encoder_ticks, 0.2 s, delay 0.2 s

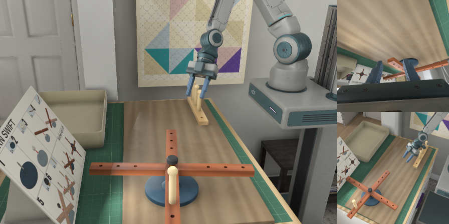R joints 58 36 62 139 -20 2 -39, 462 74 985, 35 46 -82, -79 62 1, 46. Torso joints 585. Base. Camera 734 1203 1418, -14 -91 -40, -99 14 1
2708,2452,2748,3633,1817,2073,1609,46,585,0,0,2048

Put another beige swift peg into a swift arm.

2958,2508,2801,3669,1752,2122,1529,46,585,0,0,2048
